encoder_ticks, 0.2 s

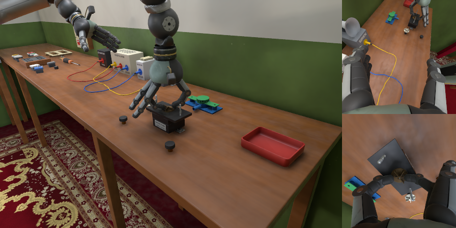R joints 113 21 -119 102 -65 17 10, 519 -97 57, 0 0 -100, -94 35 0, 20, tips 0 -20 129, 23 98 134, 0 18 131, -23 103 129. L joints 20 81 -4 109 -69 37 147, 485 319 190, 24 -77 -59, -93 -37 9, 126, tips 0 76 145, 23 -74 147, 0 -74 147, -23 -74 147. Torso joints 613. Base. Camera 198 -604 335, 49 75 -44, 82 -56 -5
3333,2286,694,3209,1304,2238,2158,20,0,-20,129,23,98,134,0,18,131,-23,103,129,2271,2973,1999,3283,1268,2466,3726,126,0,76,145,23,-74,147,0,-74,147,-23,-74,147,613,0,0,2048

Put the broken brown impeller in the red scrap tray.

3333,2286,694,3209,1304,2238,2158,11,0,-15,129,23,102,129,0,13,130,-23,103,129,2271,2973,1999,3283,1268,2466,3726,126,0,76,145,23,-74,147,0,-74,147,-23,-74,147,613,0,0,2048
